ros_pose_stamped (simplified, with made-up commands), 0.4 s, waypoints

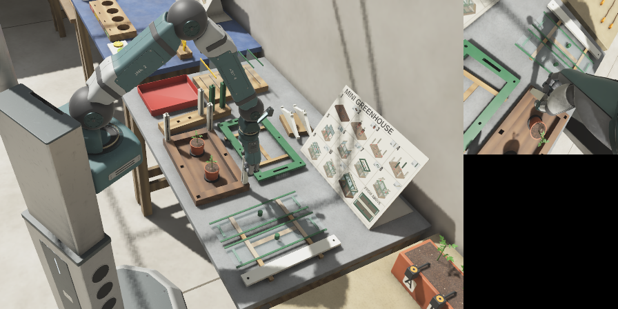R 456 -225 136, 27 54 -80, -38 -70 -60, 6, tips 14 47 121, 23 65 94, 5 70 98. Base. Camera -506 -892 1233, 59 44 -68, 63 -77 5
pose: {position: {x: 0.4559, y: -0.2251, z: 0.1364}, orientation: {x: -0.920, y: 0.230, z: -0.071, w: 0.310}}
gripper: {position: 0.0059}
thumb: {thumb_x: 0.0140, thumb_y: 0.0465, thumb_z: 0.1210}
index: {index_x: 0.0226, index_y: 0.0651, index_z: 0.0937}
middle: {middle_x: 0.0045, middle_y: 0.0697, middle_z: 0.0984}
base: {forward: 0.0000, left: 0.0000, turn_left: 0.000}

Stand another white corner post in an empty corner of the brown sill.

pose: {position: {x: 0.4560, y: -0.2251, z: 0.1323}, orientation: {x: -0.920, y: 0.230, z: -0.071, w: 0.310}}
gripper: {position: 0.0000}
thumb: {thumb_x: 0.0145, thumb_y: 0.0552, thumb_z: 0.1174}
index: {index_x: 0.0225, index_y: 0.0639, index_z: 0.0937}
middle: {middle_x: 0.0046, middle_y: 0.0685, middle_z: 0.0985}
